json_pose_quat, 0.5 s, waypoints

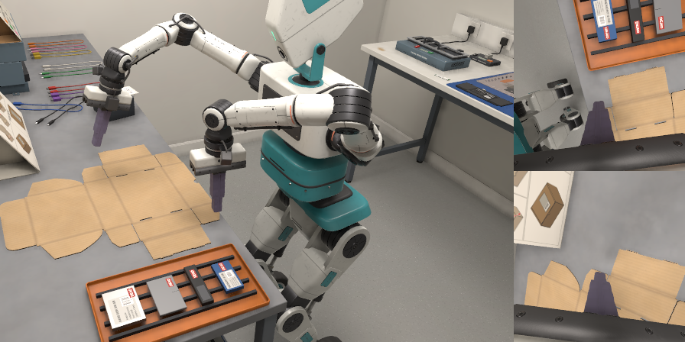R 598 -303 963, 33 1 -95, -94 -7 -33, 0. L 416 139 960, -1 0 -100, 99 -13 -1, 0. Base. Camera 886 1014 1708, -47 -70 -54, -85 51 8
{"right": {"position": [0.598, -0.303, 0.963], "rotation": [0.115, -0.722, 0.672, -0.119], "gripper": 0.000}, "left": {"position": [0.416, 0.139, 0.960], "rotation": [0.002, -0.751, -0.661, 0.001], "gripper": 0.000}, "base": [0.000, 0.000, 0.000]}

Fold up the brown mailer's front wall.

{"right": {"position": [0.607, -0.312, 0.923], "rotation": [0.121, -0.686, 0.707, -0.125]}, "left": {"position": [0.420, 0.132, 0.919], "rotation": [0.000, -0.720, -0.694, 0.001]}, "base": [0.000, 0.000, -0.001]}
